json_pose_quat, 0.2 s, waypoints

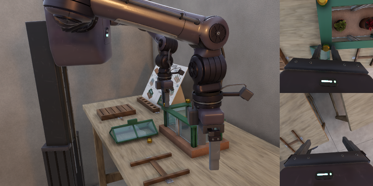R 427 -440 1072, 0 0 -100, 4 -100 0, 110. L 355 198 995, 0 0 -100, 26 -97 0, 34. Base. Camera 308 -1023 1391, -6 96 -27, 100 4 -7
{"right": {"position": [0.427, -0.440, 1.072], "rotation": [0.002, -1.000, -0.022, -0.002], "gripper": 0.110}, "left": {"position": [0.355, 0.198, 0.995], "rotation": [0.001, -0.991, -0.130, 0.001], "gripper": 0.034}, "base": [0.000, 0.000, 0.000]}

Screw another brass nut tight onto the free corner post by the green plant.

{"right": {"rotation": [0.001, -1.000, -0.022, -0.002]}, "left": {"position": [0.356, 0.198, 0.995], "rotation": [0.001, -0.933, -0.359, 0.002]}}
